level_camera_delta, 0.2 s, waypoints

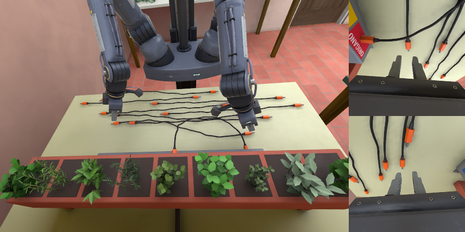R -314 508 421, -40 91 -11, 26 0 -97, 24. L 234 509 335, 42 91 -1, 4 0 100, 24. Base. Camera 583, -8 78 61, 100 10 0

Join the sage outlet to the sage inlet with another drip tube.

R489520507501514500500 L502520501500484500500 B500500500
